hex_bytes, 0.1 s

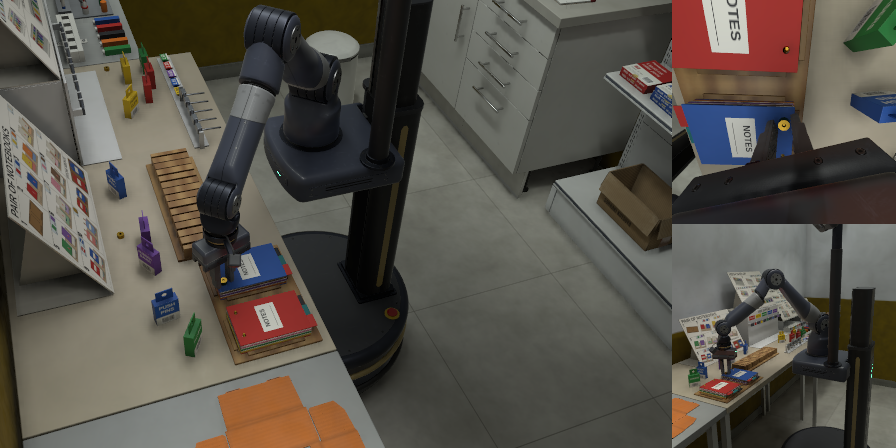R -157 1137 1037, 0 100 0, -75 0 -66, 22. Base. Camera 1182, 5 68 73, 100 -7 0

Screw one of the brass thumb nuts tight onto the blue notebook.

8028078017FB800522CD2800800800
